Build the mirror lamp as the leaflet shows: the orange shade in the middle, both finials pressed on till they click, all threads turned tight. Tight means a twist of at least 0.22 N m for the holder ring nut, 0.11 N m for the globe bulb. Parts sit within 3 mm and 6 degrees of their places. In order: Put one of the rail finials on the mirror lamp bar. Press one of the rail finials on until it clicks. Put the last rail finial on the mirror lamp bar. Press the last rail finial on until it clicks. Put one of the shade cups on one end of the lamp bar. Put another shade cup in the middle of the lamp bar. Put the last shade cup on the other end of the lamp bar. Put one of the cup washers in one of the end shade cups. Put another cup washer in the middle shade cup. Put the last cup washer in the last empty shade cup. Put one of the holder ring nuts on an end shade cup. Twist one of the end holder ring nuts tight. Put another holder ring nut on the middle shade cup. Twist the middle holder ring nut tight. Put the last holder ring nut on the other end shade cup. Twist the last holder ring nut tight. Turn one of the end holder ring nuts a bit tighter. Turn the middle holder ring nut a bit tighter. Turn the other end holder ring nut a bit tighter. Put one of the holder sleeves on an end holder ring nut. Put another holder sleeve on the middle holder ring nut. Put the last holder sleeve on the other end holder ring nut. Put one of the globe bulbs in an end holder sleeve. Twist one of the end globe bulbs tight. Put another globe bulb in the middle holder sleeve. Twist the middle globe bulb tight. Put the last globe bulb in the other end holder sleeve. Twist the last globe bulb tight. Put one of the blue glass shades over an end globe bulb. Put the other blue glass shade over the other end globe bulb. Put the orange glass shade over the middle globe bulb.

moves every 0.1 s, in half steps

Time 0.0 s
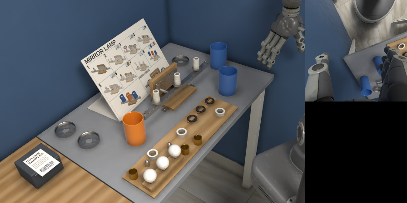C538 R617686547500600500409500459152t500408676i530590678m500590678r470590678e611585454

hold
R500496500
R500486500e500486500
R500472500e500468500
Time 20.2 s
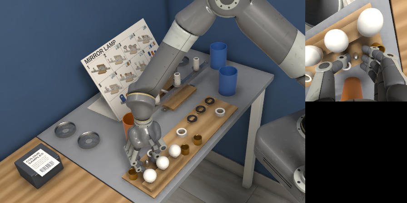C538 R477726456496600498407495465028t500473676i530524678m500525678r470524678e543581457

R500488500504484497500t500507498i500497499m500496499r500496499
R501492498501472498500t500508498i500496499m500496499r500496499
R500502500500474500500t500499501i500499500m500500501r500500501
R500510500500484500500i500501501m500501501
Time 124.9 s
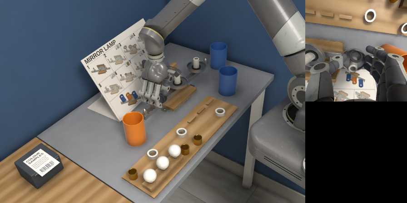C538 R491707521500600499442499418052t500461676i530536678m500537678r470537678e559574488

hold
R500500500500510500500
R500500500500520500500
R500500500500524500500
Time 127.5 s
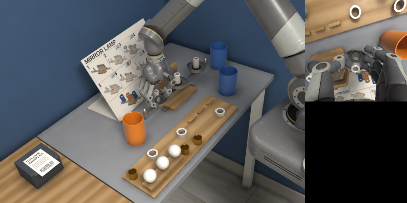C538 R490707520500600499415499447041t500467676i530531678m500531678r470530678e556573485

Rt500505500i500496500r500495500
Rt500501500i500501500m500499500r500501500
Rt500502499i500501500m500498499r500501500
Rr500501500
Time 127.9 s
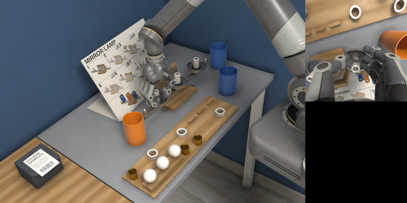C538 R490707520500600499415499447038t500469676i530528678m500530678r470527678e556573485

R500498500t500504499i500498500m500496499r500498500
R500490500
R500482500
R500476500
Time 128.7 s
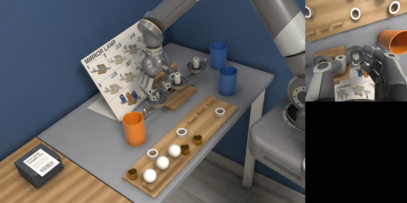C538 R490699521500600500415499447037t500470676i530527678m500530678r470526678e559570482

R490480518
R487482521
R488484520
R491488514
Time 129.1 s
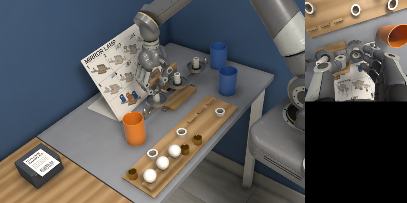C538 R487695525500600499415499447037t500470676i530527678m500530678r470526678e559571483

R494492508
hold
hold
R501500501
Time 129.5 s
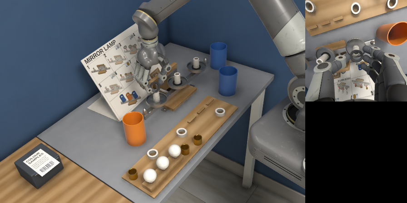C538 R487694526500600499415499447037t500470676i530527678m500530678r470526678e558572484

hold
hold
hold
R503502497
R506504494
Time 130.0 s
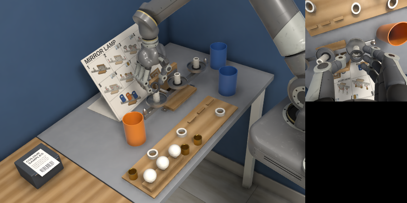C538 R487694526500600499415499447037t500470676i530527678m500530678r470526678e559571484

R504506496
R503508500
R500508503
R497506506
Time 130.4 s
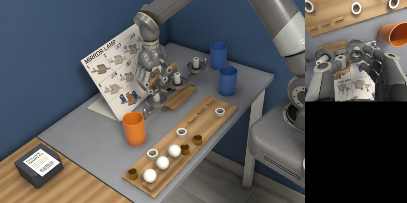C538 R488696526500600499415499447037t500470676i530527678m500530678r470526678e558572484

R496506507
R497508506
R497508506
R497506506t500502500m500495499
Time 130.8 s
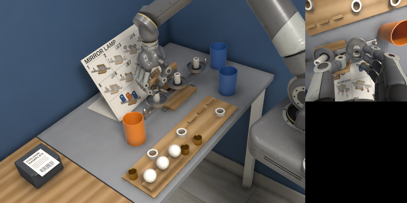C538 R487697527500600499415499447036t500471676i530527678m500530678r470526678e557573485

R498506504
R497506503
R499504501t500502500i500499500m500499500r500499500
hold
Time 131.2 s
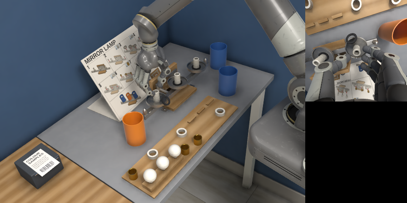C538 R486698528500600499415499447030t500473676i530526678m500526677r470526678e557574486

Rt500499500m500500501r500500501
Rt500499500r500501500
hold
hold
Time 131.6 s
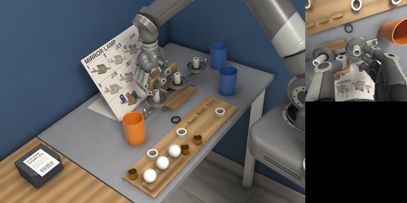C538 R486698528500600499415499447031t500472676i530526678m500526678r470526678e557574486

hold
hold
R506486497500498500500
R514474492500494500500
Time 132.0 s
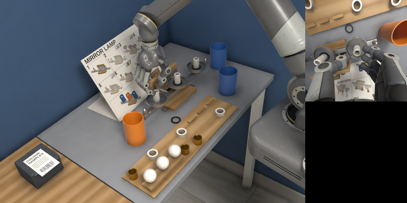C538 R487696528500600499416499446031t500472676i530526678m500526678r470526678e557573486

R537474475500484500500
R560484459500474500500
R573492452500470500500
R573500455500470500500
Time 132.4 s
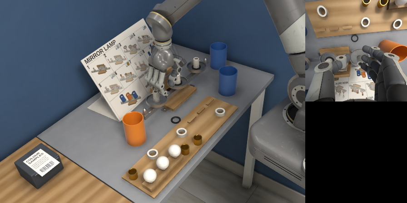C538 R501693519499600500428499431031t500472676i530526678m500526678r470526678e567565480

R550518469499478499500
R526532484499490499500
R507530493500496497500
R503518497
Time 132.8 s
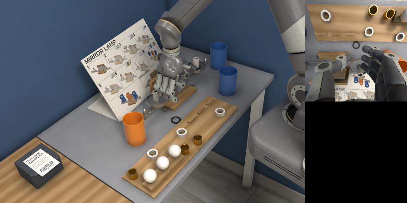C538 R506699515500600500434500425031t500472676i530526678m500526678r470526678e570563478

R501506499500500500500
hold
hold
hold
Rt500497502i500505502m500503501r500505502
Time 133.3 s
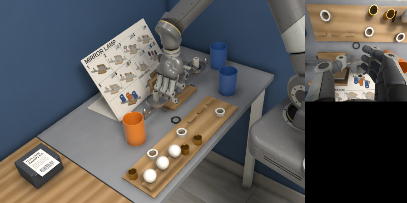C538 R506699515500600500434500425031t500472676i530526678m500526678r470526678e569564479

Rt500483506i500523505m500518505r500521504
Rt500458506i500555502m500536505r500555501
Rt500446500i500581484m500547502r500582485
Rt500452495i500565481m500539497r500566481
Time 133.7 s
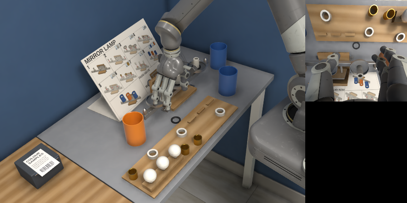C538 R506699515500600500434500425115t500429682i530594676m500568684r470595676e569564479

Rt500472494i500537483m500525495r500535483
Rt500487496i500516489m500517495r500515489
Rt500494498i500512490r500513490
Ri500509493r500509493
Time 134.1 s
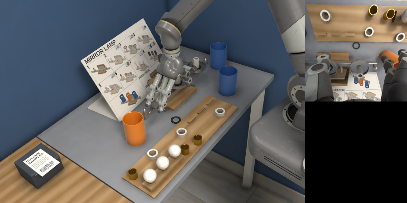C538 R506699515500600500434500425152t500410677i530621659m500589678r470622659e569564479

R500502500t500505499m500492500r500505496
R500504500500500503500t500510499m500488500
R500506500t500510499m500489499r500501499
R501508501t500509499m500490499
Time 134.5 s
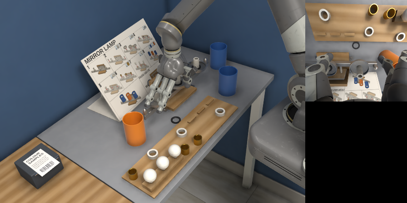C538 R506700515499600500434499425136t500418676i530625657m500578679r470625657e569564479

R500512500499500501500t500507499m500489499
R500518500500500503500t500507500m500488500
R501522501500500503500t500507500m500487500
R500524500500500503500t500507500m500487500
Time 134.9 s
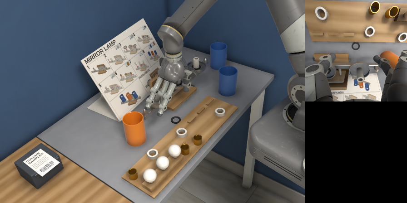C538 R506705515497600499434498425111t500428676i530625657m500561678r470625657e568565481

R500528500500500503500t500508500m500487500
R500532500500500503500t500508499m500487500
R500532500t500509500m500488495
R500532500500500503500t500509500m500488490
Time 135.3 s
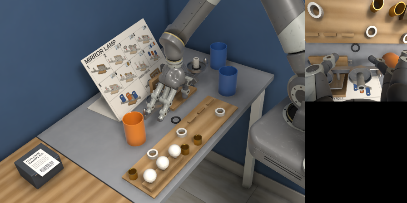C538 R506711515496600499434497425088t500435676i530625657m500547677r470625657e566568484

R501530501t500510500m500490488
R503530500500500503500t500510500m500495493
R500526500t500510500m500497493
R500522500500500503500t500511495m500498496
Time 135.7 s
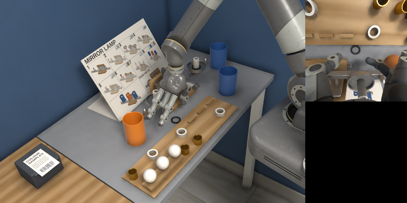C538 R506718515494600499434495425065t500448676i530625657m500536664r470625657e564571488

R500520500498500504500t500512490
R501518501t500512485
R500514503t500509494m500497499r500499501
R500512500500500503500t500506502i500497503m500490496r500495505
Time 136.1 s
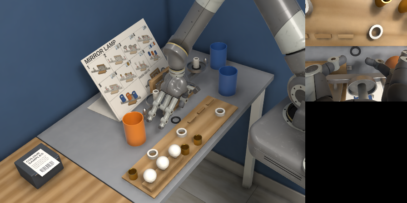C538 R506722516492600498434494425049t500462664i530625657m500534662r470624657e563573490

R500510500t500498502i500500499m500501500r500501500
R500506500500500503500t500500494i500501499r500501499
R500506500500500503500i500502498
Rr500501499
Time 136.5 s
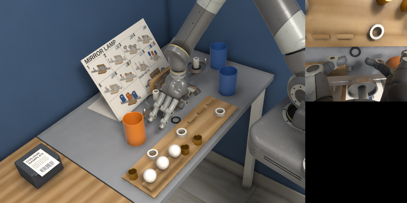C538 R506724516490600498434492425049t500463660i530625657m500535662r470622659e563574492

R500504500500500503500t500499499r500503497
hold
R501502499499500501500
hold
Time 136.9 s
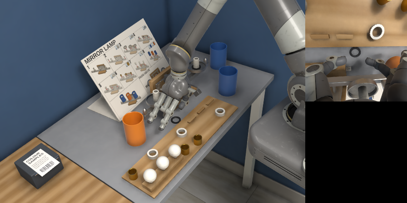C538 R506724516489599498434491425050t500462660i530625657m500536662r470622659e564574492

hold
hold
R499512499500502500500
R497526497500504500500
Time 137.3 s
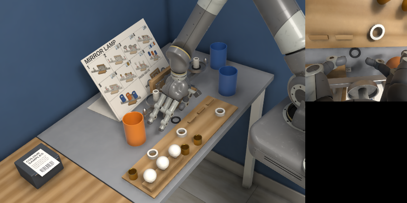C538 R506726515489599498433491426050t500462660i530625657m500536662r470622659e564575493

R496532498501506499500
R497530497503506500500
R496526496503506500500
R497520497503508497500r500504496
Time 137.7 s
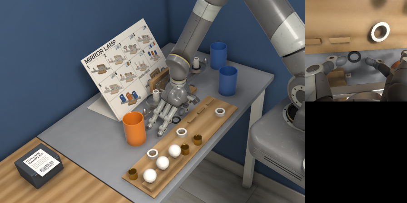C538 R505732515489599500430492429050t500462660i530625657m500536662r470622659e558578493

R496514496504510496500
R496510496504510496500
R497506497504506496500
R499506499504502493500
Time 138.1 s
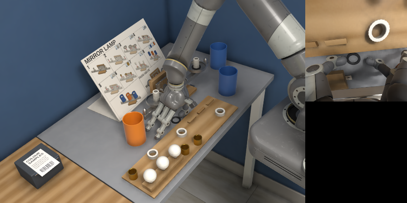C538 R504734514492600503426496433050t500462659i530625657m500536662r470622659e553579490

R499506499
hold
hold
Rt500504499m500496499r500503498
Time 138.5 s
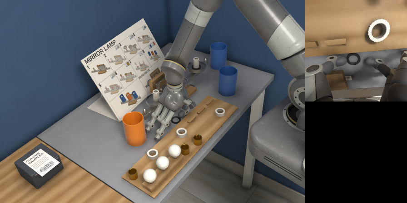C538 R504735514495600504425499433050t500462659i530625657m500535662r470622659e550580488

Rt500512499m500488499
hold
Rm500493499
Rt500500499m500499499
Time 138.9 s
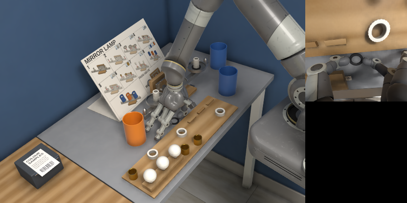C538 R504735514495600504425499433034t500471659i530625657m500527661r470624657e550580488

Rt500502498i500498502m500495498r500498502
Rt500503498i500493506m500493497r500493506
Ri500493506m500494498
Ri500492506r500492506
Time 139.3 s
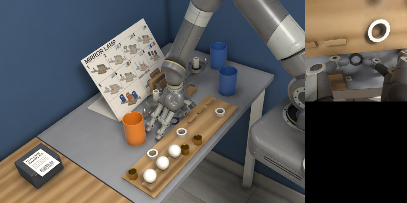C538 R504735514495600504425499433034t500470658i530619662m500527660r470618663e550580488

R500500500i500492506r500492506
Ri500492506r500492506
Ri500492506r500492505
R501494501i500492506r500492505
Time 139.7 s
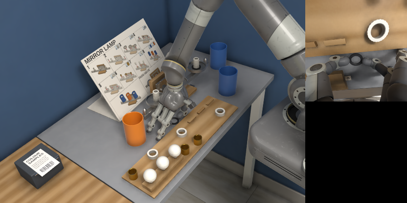C538 R504735514494600503425498433034t500470658i530616664m500527660r470611668e551580489

R501488501
R500486500i500492505r500493504
R501482499
R503470497
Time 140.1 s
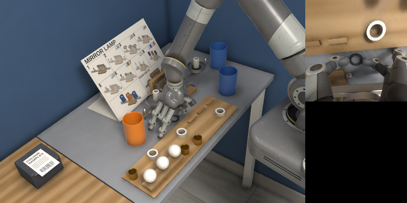C538 R504731514495600504425499433034t500470658i530606671m500527660r470602673e553577487

R504460496i500496502r500497501
R504452496
R503442497500502500500i500496502
R501424501
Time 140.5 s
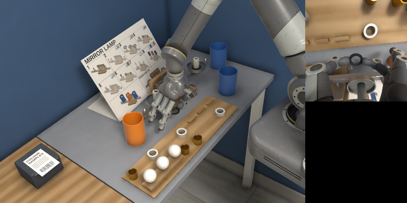C538 R505719513494600504425499434034t500470658i530602673m500527660r470600674e559571483

R494408503500506500500
R476406512500524500500
R454416524499544499500
R438436537499554499500
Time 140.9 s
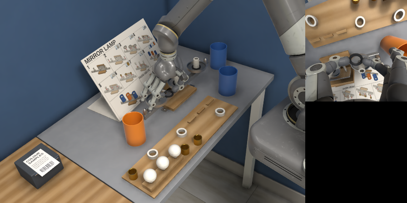C538 R498699517495600505412498453033t500470658i530601673m500527660r470600674e565564475

R433456542500556500500
R445484538500546500500
R461508529500528500500
R480524517500512500500
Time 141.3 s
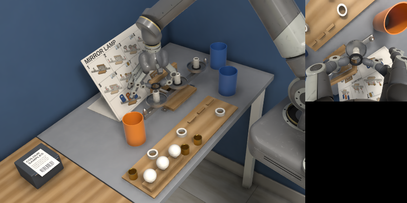C538 R488696524497600506402499480033t500470658i530601673m500527660r470600674e557568476

R494528506
R500522500501500501500
R501516499
hold
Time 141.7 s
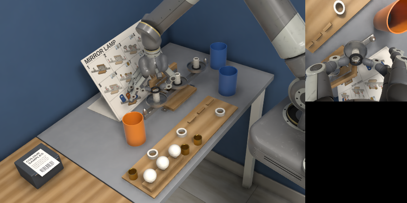C538 R487701524497600506402499482033t500470658i530601673m500527660r470600674e554571478

hold
hold
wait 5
R501504501
R501506501
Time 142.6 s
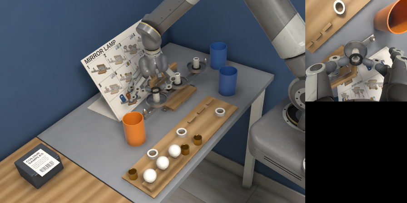C538 R487702525497600507402498482033t500470658i530601673m500527660r470600674e554571478

R501508501
R500512500
R500516500
R500520500
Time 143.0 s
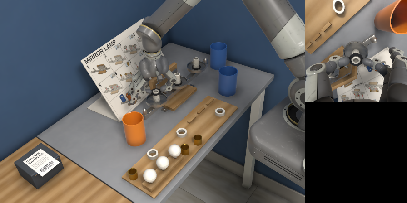C538 R487704525497600507402498481033t500470658i530601673m500527660r470600674e553572479

R501526499
R501528499
R500522500
R500512500
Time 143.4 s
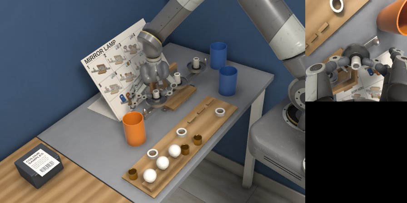C538 R487710525497600506402499482033t500470658i530601673m500527660r470600674e551574481

R500506500
hold
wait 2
R500498500t500502499m500497499
Rt500501500m500499500
